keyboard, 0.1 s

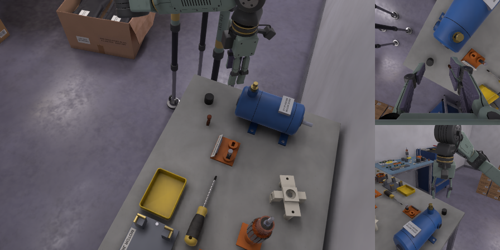R 152 593 565, 0 100 0, 20 0 -98, 52. Camera 768, 3 84 54, 100 -4 0

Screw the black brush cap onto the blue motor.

> a13 f19 w6 q10
